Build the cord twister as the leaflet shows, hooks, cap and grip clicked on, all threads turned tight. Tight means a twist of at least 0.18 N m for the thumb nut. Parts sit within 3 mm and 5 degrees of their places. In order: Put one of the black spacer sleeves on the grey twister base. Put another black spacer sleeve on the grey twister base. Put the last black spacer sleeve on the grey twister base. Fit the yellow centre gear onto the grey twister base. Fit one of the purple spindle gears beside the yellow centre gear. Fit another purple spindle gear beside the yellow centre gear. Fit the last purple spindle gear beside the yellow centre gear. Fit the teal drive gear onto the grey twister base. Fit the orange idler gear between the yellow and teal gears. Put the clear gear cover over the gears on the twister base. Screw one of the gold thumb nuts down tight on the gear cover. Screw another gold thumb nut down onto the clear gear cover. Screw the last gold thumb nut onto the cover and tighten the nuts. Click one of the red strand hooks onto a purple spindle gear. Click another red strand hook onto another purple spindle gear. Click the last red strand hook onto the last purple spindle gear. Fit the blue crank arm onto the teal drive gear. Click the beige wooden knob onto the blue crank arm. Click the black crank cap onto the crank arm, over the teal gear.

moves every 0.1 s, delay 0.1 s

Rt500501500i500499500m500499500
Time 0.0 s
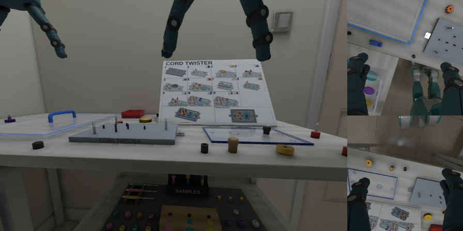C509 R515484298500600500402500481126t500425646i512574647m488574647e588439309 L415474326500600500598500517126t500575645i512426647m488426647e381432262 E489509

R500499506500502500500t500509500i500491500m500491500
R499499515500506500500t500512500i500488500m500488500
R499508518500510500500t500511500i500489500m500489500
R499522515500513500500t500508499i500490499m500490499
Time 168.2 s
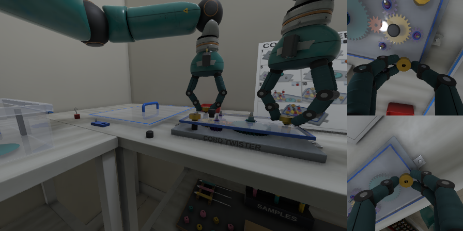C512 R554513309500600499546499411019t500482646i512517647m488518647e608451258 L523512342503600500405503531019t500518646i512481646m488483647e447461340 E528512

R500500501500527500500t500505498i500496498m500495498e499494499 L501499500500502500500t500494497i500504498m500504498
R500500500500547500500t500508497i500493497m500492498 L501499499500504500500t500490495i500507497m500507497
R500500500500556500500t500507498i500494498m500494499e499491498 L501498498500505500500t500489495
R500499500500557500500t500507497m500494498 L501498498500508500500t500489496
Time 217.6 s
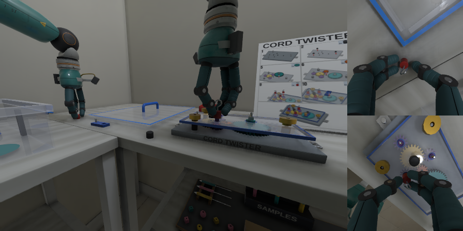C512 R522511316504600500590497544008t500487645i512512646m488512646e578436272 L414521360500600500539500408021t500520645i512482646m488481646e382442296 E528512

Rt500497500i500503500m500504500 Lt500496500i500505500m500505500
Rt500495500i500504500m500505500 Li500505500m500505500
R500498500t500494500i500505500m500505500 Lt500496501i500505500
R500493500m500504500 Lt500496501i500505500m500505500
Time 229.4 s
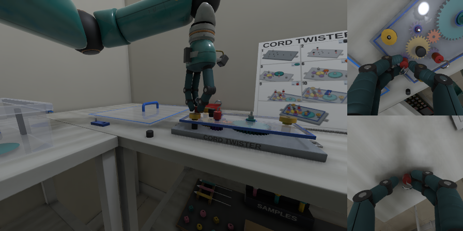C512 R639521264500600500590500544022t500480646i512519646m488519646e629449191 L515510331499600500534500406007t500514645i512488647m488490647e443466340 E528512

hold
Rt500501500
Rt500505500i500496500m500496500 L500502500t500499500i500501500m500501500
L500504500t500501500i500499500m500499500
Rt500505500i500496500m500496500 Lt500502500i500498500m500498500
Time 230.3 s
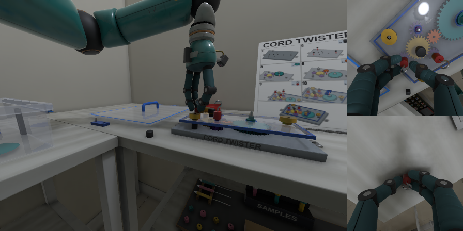C512 R639521264500600500590500544009t500487646i512513647m488514646e629449191 L515510331499600500534500406013t500516646i512485647m488488647e443466340 E528512

R497488502500499500500t500502499i500499500m500499500 L500487500t500522500i500478500m500476500
R491480506500497500500t500505497i500498498m500497498 L499476501t500519500i500481500m500479500e499484499
R483473510500495500500t500510496i500496498m500496498e499492506 L494470501e494473497
R471470517500493500500i500494497m500494497e499489514 L474473503500496500500e474475494
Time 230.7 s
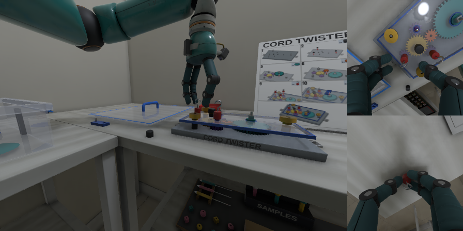C512 R636515266500600500589500546007t500489645i512512646m488513647e628447192 L515502331499600500534500406058t500539646i512463647m488464647e442459339 E528512

R461472523500491500500e499488522 L454482505500492500500e453485490
R454481528499490500500m500493497 L442493506499488500500e443492485
R451489531500490500500 L439497507499485500500e438491478
R449496531500490501500i500494498 L439499507500483500500
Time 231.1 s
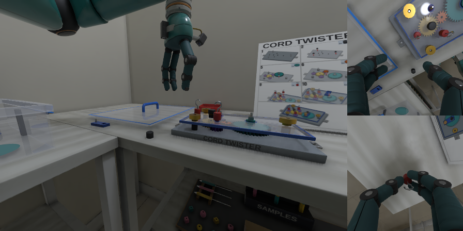C512 R622506274501600500583500556005t500490645i512512646m488512646e628444200 L498497333499600500544500410065t500541646i512460647m488460647e426455336 E528512

R449498530500490501500 L440500506500483500500
R449500531500490500500 L440505506500483500500
R449501531500490500500e487490545 L441511507500483500500
R449500531500490501500 L444520506500483500500
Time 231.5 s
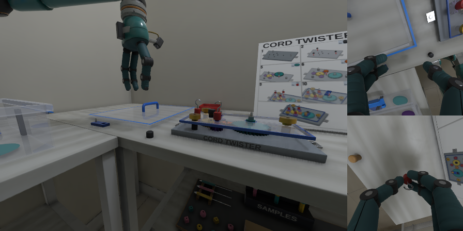C512 R601504287501600500573500568005t500490645i512512646m488512646e626440217 L472497336500600500565500424065t500541646i512460647m488460647e400451321 E528512

R450499530501490501500 L451527505500483500500
R450501530501490501500 L462530504500483501500
R449501530500490500500e474496545 L473529503500483501500
R449500531500490500500e469496545 L482523502500486500500
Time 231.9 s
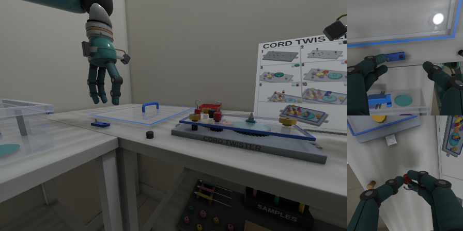C512 R579505300500600500562500578005t500490645i512512646m488512646e618438237 L452508338500600500582500443065t500541646i512460647m488460647e386446304 E528512

R449499531501490500500e466496542 L488516501500490500500
R450500530501490500500 L494508501501494500500
R450500530500490500500
R450501530500490501500 L500500500500500500500
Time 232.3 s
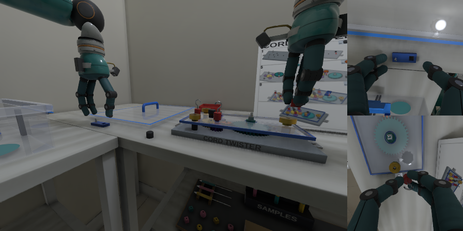C512 R557504313501600500550500587005t500490645i512512646m488512646e604437256 L446515339500600500590500456065t500541646i512460647m488460647e384444300 E528512

R451502529501490501500e457504532
R458504525501490500500
R467506520501490500500
R477508514500492500500
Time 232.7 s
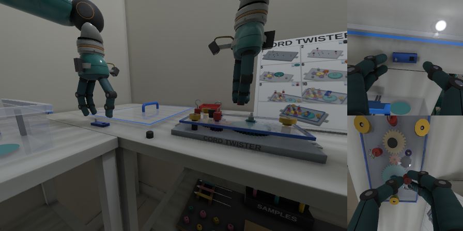C512 R535506327500600500535500594005t500490645i512512646m488512646e583440272 L446515339500600500590500456065t500541646i512460647m488460647e384444300 E528512

R486508509500494500500
R493505504
hold
R500500500501500500500
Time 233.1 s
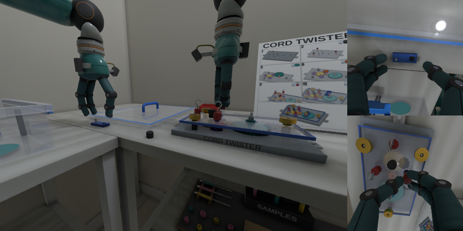C512 R530508330500600499528501596005t500490645i512512646m488512646e579443275 L446515339500600500590500456065t500541646i512460647m488460647e384444300 E528512

hold
hold
R500500500501500500500
R499501499502499499500
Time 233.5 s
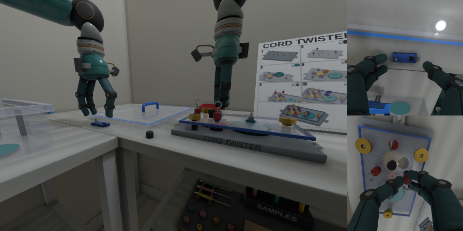C512 R530508330500600500528500596005t500490645i512512646m488512646e579443274 L446515339500600500590500456065t500541646i512460647m488460647e384444300 E528512

R499504499
R500506500
R500507500
R500506500
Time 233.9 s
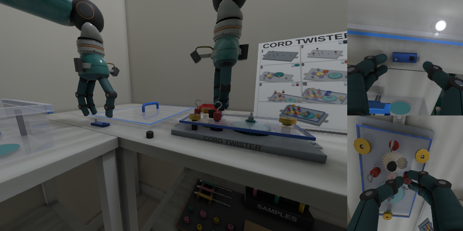C512 R530510330501600502527498596005t500490645i512512646m488512646e580443274 L446515339500600500590500456065t500541646i512460647m488460647e384444300 E528512

R500505500
R500503500
hold
hold
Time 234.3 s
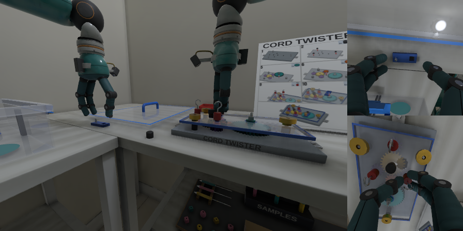C512 R529512330501600502527498596005t500490645i512512646m488512646e580444275 L446515339500600500590500456065t500541646i512460647m488460647e384444300 E528512

Rt500506498i500495499m500496499
R500501500t500502499i500498499m500498499
Rt500499500i500501500m500501500
Rt500498500i500502500m500502500
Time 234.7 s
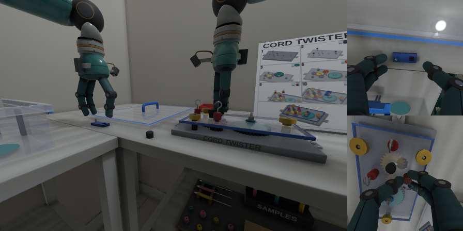C512 R529512330501600502527498596006t500489645i512512646m488512646e580444275 L446515339500600500590500456065t500541646i512460647m488460647e384444300 E528512

Rt500497500i500504500m500503500
Rt500497500m500504500
Ri500503500
Rt500497500i500501500m500501500
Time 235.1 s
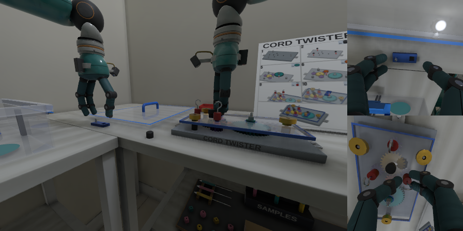C512 R529512330501600502527498596013t500486646i512515646m488516646e580444275 L446515339500600500590500456065t500541646i512460647m488460647e384444300 E528512

Rt500497500
hold
R500499500
hold
R501498500
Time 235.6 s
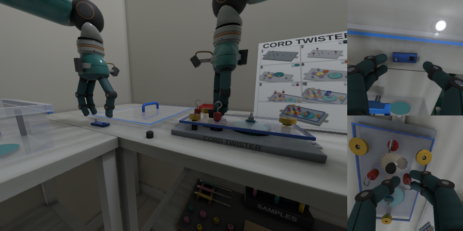C512 R529512330501600502527498596017t500483646i512516646m488516646e580444275 L446515339500600500590500456065t500541646i512460647m488460647e384444300 E528512

R501495500
R502493501
R504493501
R505496501
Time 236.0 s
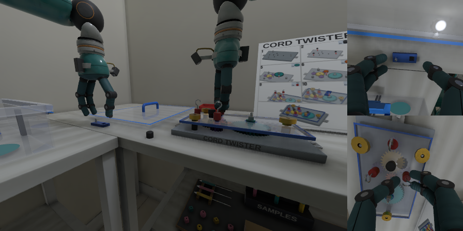C512 R530510330501600502527498596017t500483646i512516646m488516646e580443274 L446515339500600500590500456065t500541646i512460647m488460647e384444300 E528512

R503498501
hold
hold
R500500500
Rt500505500i500496500m500497500
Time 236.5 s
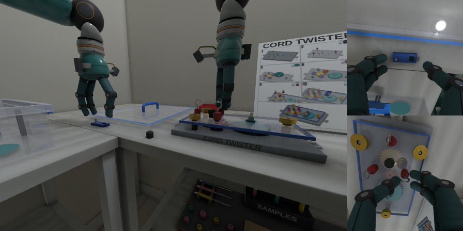C512 R531509330501600502527498596017t500483646i512516646m488516646e581443274 L446515339500600500590500456065t500541646i512460647m488460647e384444300 E528512

Rm500496500
Rt500505500i500495500
Rt500504500i500496500m500496500
Rt500501499i500499500m500500501
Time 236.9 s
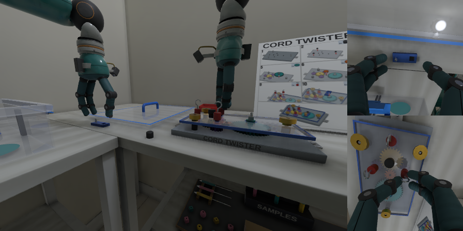C512 R531509330501600502527498596007t500488646i512511646m488513646e581443274 L446515339500600500590500456065t500541646i512460647m488460647e384444300 E528512

Rt500508497i500495498m500495498
Rt500501500i500499500m500497500
R500501500t500505498i500496498m500496498
R500502500t500509496i500492497m500493497
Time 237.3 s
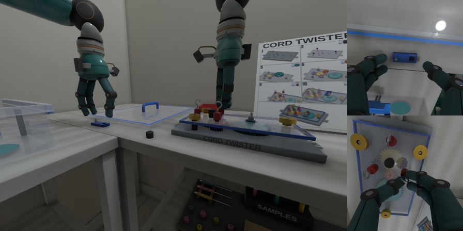C512 R531509330501600502527498596000t500492644i512509646m488509646e581443274 L446515339500600500590500456065t500541646i512460647m488460647e384444300 E528512

R500504500t500513494i500489496m500490496
R500507500t500511495i500490496m500493497
R500510500t500508496i500491496m500497499
R501513500t500506497i500492497m500501500
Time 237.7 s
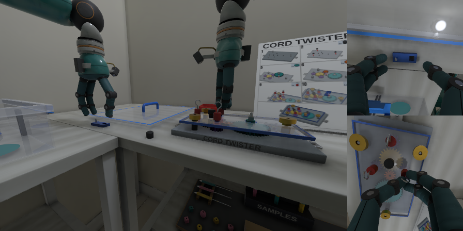C512 R531510331501600503527497596000t500494644i512510646m488503643e581443274 L446515339500600500590500456065t500541646i512460647m488460647e384444300 E528512

R501515500t500504498i500494498m500502501
R501517500e499505502
Rt500508497i500491498m500499500e497504503
Rt500512495i500488496m500495498
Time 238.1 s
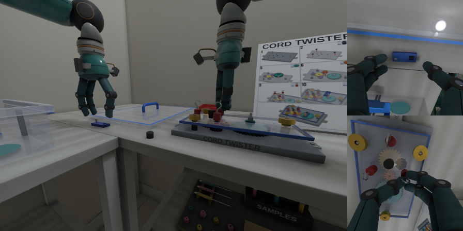C512 R531511331500600503527497596000t500493643i512510645m488505644e581444274 L446515339500600500590500456065t500541646i512460647m488460647e384444301 E528512

Rt500514493i500486495m500493497
hold
Rt500513494
R501512500t500508496i500491497m500500499
R500508500t500497500i500499500m500508502
R500504500t500490502i500506501m500514503
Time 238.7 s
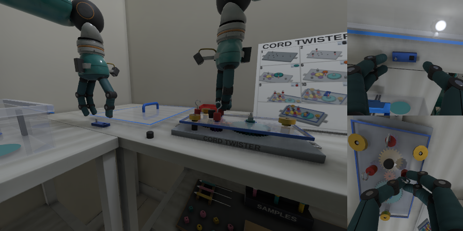C512 R531510331500600503527497596000t500494643i512510645m488503643e581443274 L446515339500600500590500456065t500541646i512460647m488460647e384444300 E528512

R500501500t500489503i500507502m500513504
R500499499t500488503i500509502
Rt500493502i500505501
R497499500t500498500i500501500m500501500
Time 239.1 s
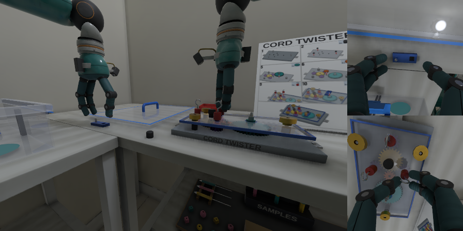C512 R531510330501600502527498596015t500483645i512516646m488515646e581443274 L446515339500600500590500456065t500541646i512460647m488460647e384444300 E528512

R494501500t500501500
R495504500
R499506500
R500507499t500501500
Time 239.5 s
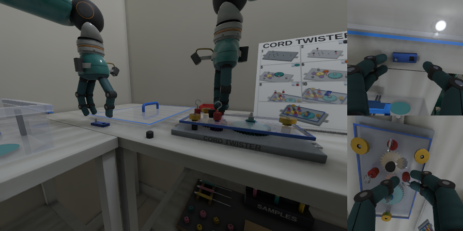C512 R530511330501600502527498596018t500482646i512517647m488516647e580443275 L446515339500600500590500456065t500541646i512460647m488460647e384444300 E528512

R500506500
hold
hold
hold
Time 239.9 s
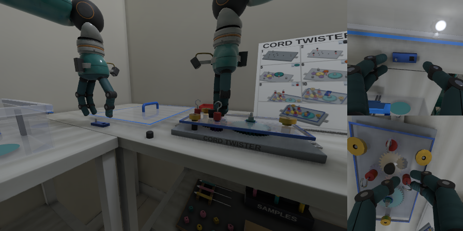C512 R530513330501600502527498596017t500483645i512517647m488516647e580445275 L446515339500600500590500456065t500541646i512460647m488460647e384444300 E528512

Rt500505500i500495500m500495500 L500510500
L499518501
Rt500505500i500495500m500495500 L499518501
Rt500505500i500495500m500495500 L499513500
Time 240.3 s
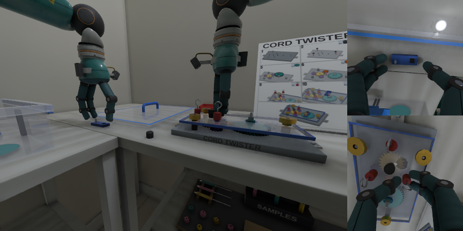C512 R530513330501600502527498596011t500486646i512514647m488513647e580445275 L446519339500600500590500456065t500542646i512460647m488460647e384445301 E528512

Rt500500499i500498500m500495500 L499507499
Rt500502499i500498499m500498499 L500503500
R500498500t500503499m500499499
R500496500t500504499m500500499 L500502500
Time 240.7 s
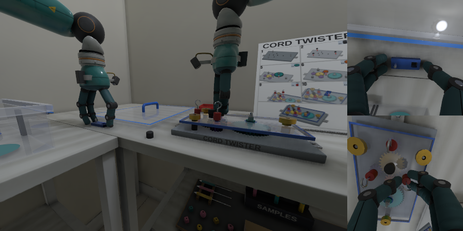C512 R530513330501600502527498596008t500486646i512512647m488510647e580445275 L446522339499600500590501456065t500542646i512460646m488460646e384445302 E528512

R500494500
R500494500
hold
hold
